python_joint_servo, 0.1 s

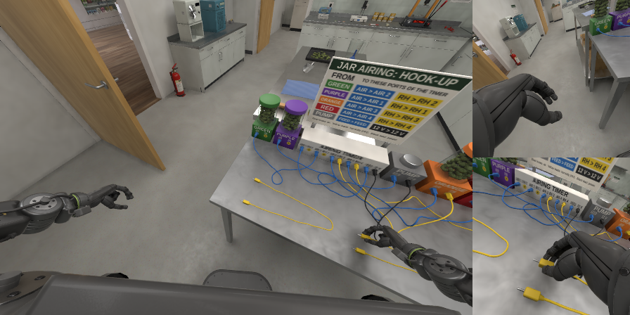R joints 74 103 -132 111 -47 -12 159, 303 -454 44, 15 34 -93, 91 -41 0, 9, tips 12 28 104, 20 49 106, 6 50 105, -8 34 48, -18 34 44. L joints 30 109 -78 122 -35 1 147, 335 400 140, 3 -37 -93, -100 -8 0, 21, tips 12 -22 105, 20 -56 106, 5 -56 105, -8 -34 56, -18 -33 50. Torso joints 842. Base. Head 4 50. Camera 127 5 658, 64 4 -77, 7 -100 0
right.servo_j([1.299, 1.791, -2.307, 1.935, -0.819, -0.214, 2.783])
right.gripper.move(0.009)
right.move_thumb(0.012, 0.028, 0.104)
right.move_index(0.020, 0.049, 0.106)
right.move_middle(0.006, 0.050, 0.105)
right.move_ring(-0.008, 0.034, 0.048)
right.move_little(-0.018, 0.034, 0.044)
left.servo_j([0.529, 1.898, -1.357, 2.129, -0.610, 0.016, 2.560])
left.gripper.move(0.021)
left.move_thumb(0.012, -0.022, 0.105)
left.move_index(0.020, -0.056, 0.106)
left.move_middle(0.005, -0.056, 0.105)
left.move_ring(-0.008, -0.034, 0.056)
left.move_little(-0.018, -0.033, 0.050)
torso.move(0.842)
base.move(0.000, 0.000, 0.000)
head.move(0.068, 0.873)

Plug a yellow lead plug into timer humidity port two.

right.servo_j([0.820, 1.798, -1.687, 2.027, -0.114, -0.304, 2.324])
right.gripper.move(0.000)
right.move_thumb(0.016, 0.051, 0.095)
right.move_index(0.018, 0.037, 0.101)
right.move_middle(0.005, 0.040, 0.100)
right.move_ring(-0.008, 0.035, 0.048)
right.move_little(-0.018, 0.035, 0.043)
left.servo_j([0.524, 1.897, -1.353, 2.128, -0.609, 0.016, 2.561])
left.move_index(0.019, -0.056, 0.106)
left.move_ring(-0.008, -0.034, 0.055)
left.move_little(-0.017, -0.033, 0.049)
